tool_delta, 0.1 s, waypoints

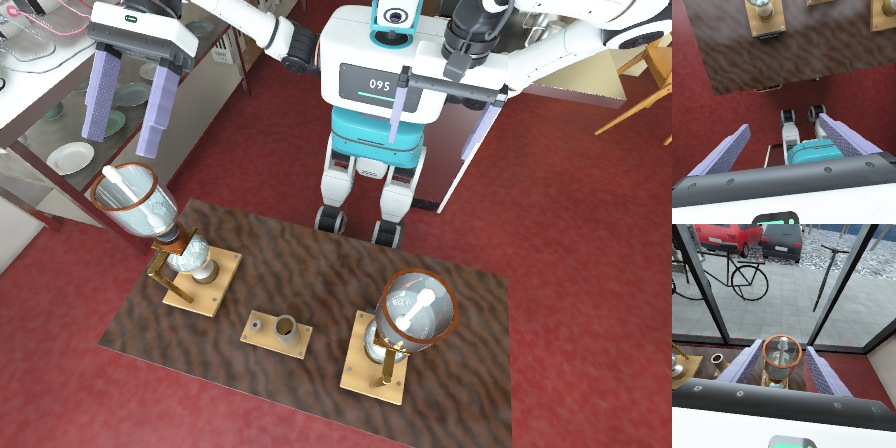R -295 305 316, -28 57 -77, -94 0 34, 80. L 185 403 422, 0 100 0, -96 0 29, 128. Base. Camera 721, 2 86 51, 100 -2 0

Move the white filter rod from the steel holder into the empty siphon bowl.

R500499478500500500500 L500500500500500500500 B500500500
